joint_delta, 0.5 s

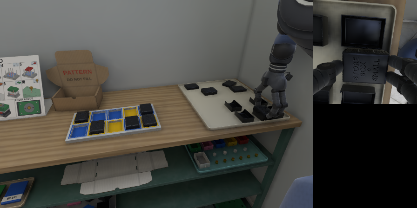R joints 32 139 -146 122 10 8 -35, -301 -670 51, 0 0 -100, 5 100 0, 72, tips 0 -47 176, 15 47 178, -15 47 178. Torso joints 735. Base. Camera 337 -80 498, -20 -85 -49, -97 24 -2

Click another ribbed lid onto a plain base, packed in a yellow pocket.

R498494512487496509512485t500526494i500478496m500478496 B500500501
